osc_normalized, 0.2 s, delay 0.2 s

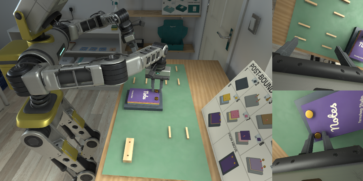R 527 -18 61, -1 0 -100, -97 24 1, 26. L 443 214 157, 34 0 -94, -2 -100 0, 110. Base. Camera 394 -793 615, 3 81 -58, 100 -5 -2

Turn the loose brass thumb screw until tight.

[0.000, -0.001, 0.000, 0.003, 0.006, -0.010, 0.42, 0.000, 0.000, 0.000, 0.000, 0.000, 0.000, -1.00, 0.000, 0.000, 0.000]
